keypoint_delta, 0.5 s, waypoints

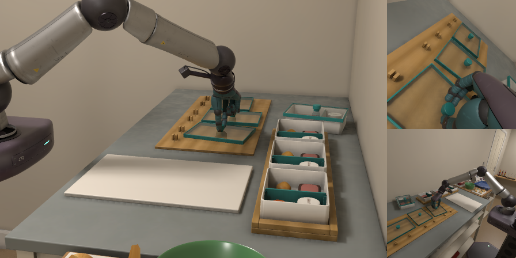R 78 434 1446, 0 100 0, 20 0 98, 22, tips 15 29 125, 23 66 125, 6 65 125, -10 40 66, -21 39 60. Base. Camera 1322, 0 30 96, 100 0 0

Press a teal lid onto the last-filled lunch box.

R500504500501500505499500495t500504499i500498500m500496499r500500501l501500500 B500500500
